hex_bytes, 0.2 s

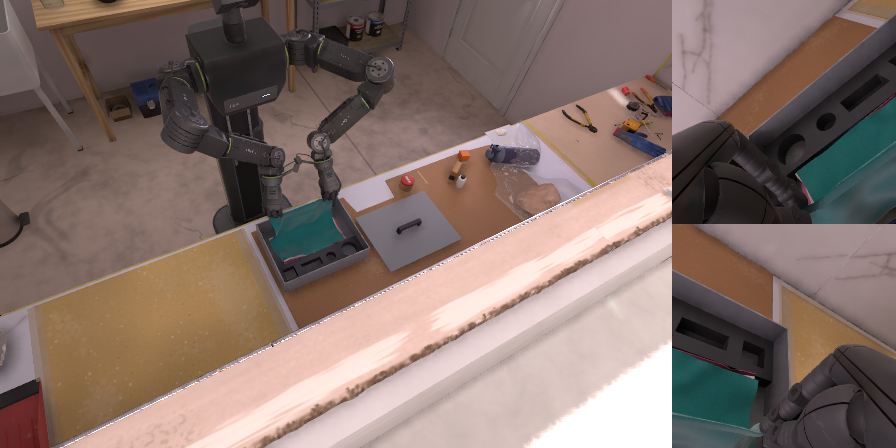R -114 1099 775, 4 100 0, 5 0 -100, 0, tips 12 37 105, 19 41 105, 5 36 105, -11 38 102, -24 40 92. L 41 1100 854, -3 100 -2, -51 0 86, 0, tips 14 -30 106, 19 -42 105, 2 -38 106, -11 -38 102, -24 -40 92. Base. Camera 1248, 6 83 56, 100 -7 0

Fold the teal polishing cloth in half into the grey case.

80281A84D800800800FFF8008008008008008008008008008008008008008008007FE7E3849800800800FFF800800800800800800800800800800800800800800800800800800
